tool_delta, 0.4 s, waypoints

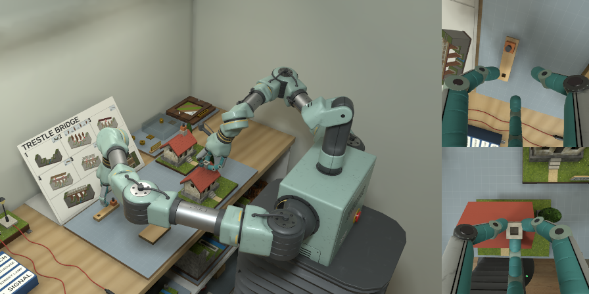R 3 1001 1324, -36 91 21, 85 23 47, 20, tips 0 -20 146, 16 8 146, -14 8 146. L -310 1031 1163, -12 99 7, 97 10 21, 51, tips 0 34 147, 29 -17 147, -29 -16 147. Base. Camera 1134, 3 57 82, 100 -5 0

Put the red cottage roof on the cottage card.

R500499498500500500503t500498500i502501500m498501500 L529507511500500500500i500500500m500500500 B500500500
